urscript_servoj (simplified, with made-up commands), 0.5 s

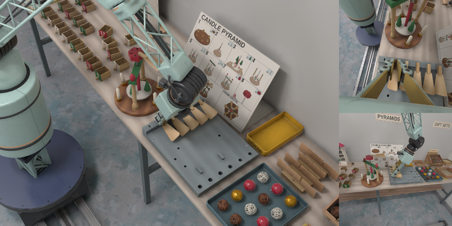R joints 82 42 98 14 64 20, 202 -659 54, 15 42 -90, 94 -34 0, 10. Torso joints 19. Base. Camera -647 -1267 1281, 54 37 -75, 56 -83 -1
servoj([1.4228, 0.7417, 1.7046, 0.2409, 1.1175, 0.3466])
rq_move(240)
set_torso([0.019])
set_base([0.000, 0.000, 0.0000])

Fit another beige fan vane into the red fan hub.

servoj([1.3893, 0.6513, 1.6381, 0.1653, 1.2856, 0.2869])
rq_move(255)
set_base([0.000, 0.000, -0.0001])
